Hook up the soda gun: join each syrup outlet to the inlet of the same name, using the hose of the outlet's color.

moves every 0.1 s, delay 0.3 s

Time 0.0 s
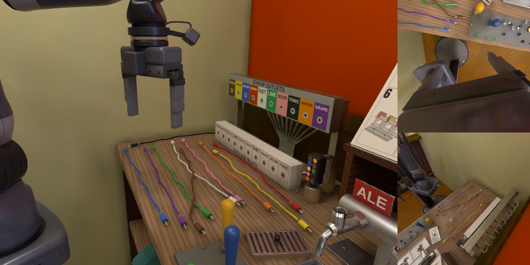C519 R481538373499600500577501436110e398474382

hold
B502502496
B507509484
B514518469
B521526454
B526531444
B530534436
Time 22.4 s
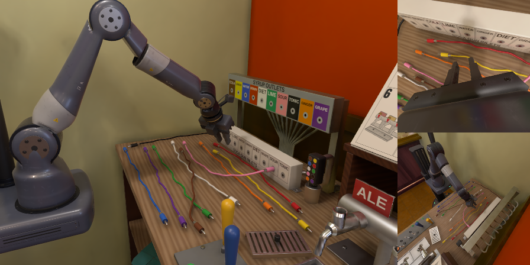C519 R521593496528583548586500450026e444490443

R457500550503475500500
R458502550503475500500
R459505549503475500500
R465508543502480500500
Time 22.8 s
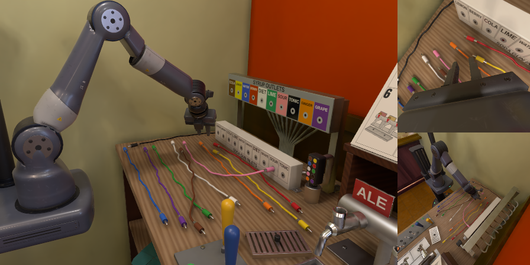C519 R503593519509581559599500486026e442491450

R473512535502486500500
R483514522501492500500
R493513510
R498507503
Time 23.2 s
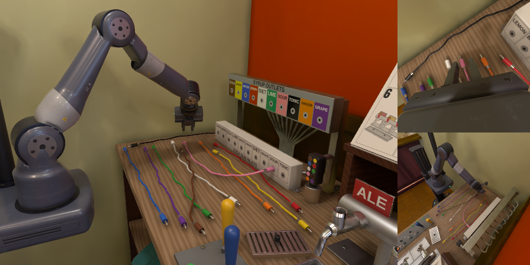C519 R487597538491579561599500516026e442496461

hold
hold
hold
hold
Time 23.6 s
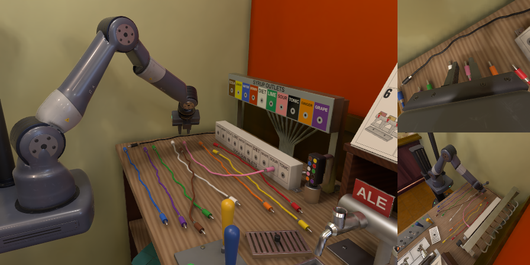C519 R486600541489579561598500518026e443499464

R500499498
hold
R500498498
hold
R500499499
hold
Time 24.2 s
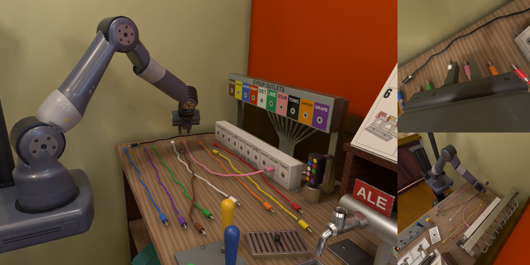C519 R486600541489579561598500518026e443499463

R500501497500500500494
R500504494500499500500
R500510492500498501500
R500516490500497501500
R501519491501497500500
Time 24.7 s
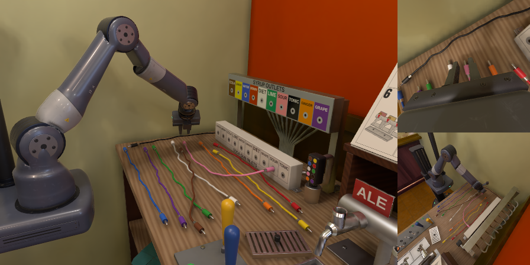C519 R486601540489579561598500518020e444499463

R501518494
R500513497500500500500
R499508498
R499504499
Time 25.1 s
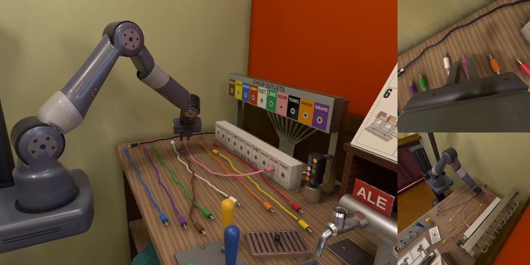C519 R487609537486578561598500522020e448503464

hold
hold
R500499499500500500480
hold
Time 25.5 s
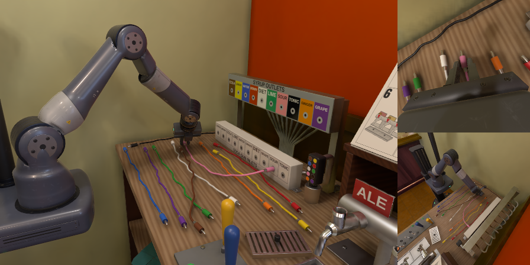C519 R486612536486578560598501522020e449504465

hold
R499499499
hold
hold
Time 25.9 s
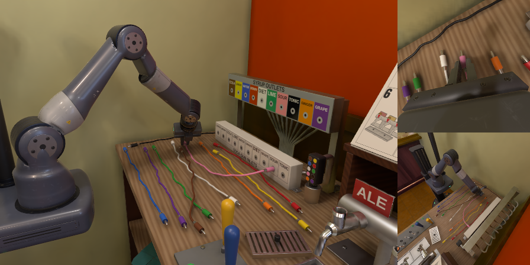C519 R487612536486579560598501522013e449504465

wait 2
R500489499
R500477497500501500500
R504462490500505500500
R509452483500510500500
R514449475500515500500
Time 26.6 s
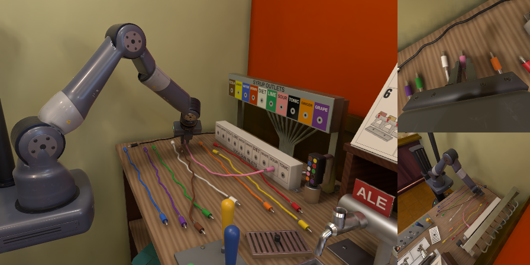C519 R487607536486579560598501521013e447501463

R518450468500519500500
R520454463500520500500
R523456459500521500500
R526459458500521500500
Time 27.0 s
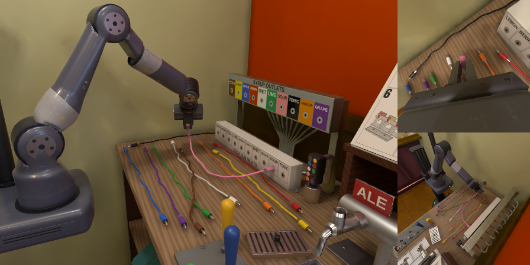C519 R492586526500579562600500500013e437489451

R528462457500521500500
R529465456500521500500
R531467455499521500500
R533469454499521500500
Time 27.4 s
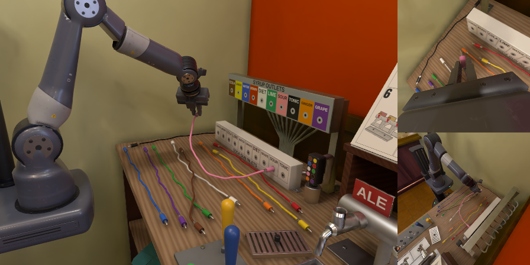C519 R504568508519578559595501469013e427481439

R534473454500520500500
R536475453500521500500
R538478455499521500500
R543482458499521500500
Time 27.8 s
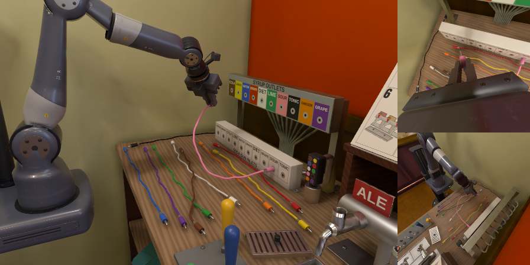C519 R518555488536579550581501441013e423478432

R548489464500521500500
R552503481500521499500
R551516499500518499500
R546521511500512499500
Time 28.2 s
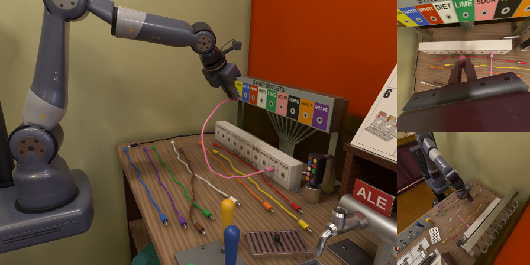C519 R537547470549579536558501418013e428480430

R538519514500506499500
R526512513500502500500
R516505509500501500500
R507500504
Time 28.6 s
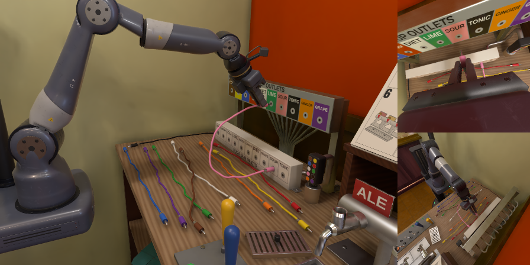C519 R557555472556579525541500409013e445489436

hold
hold
hold
hold
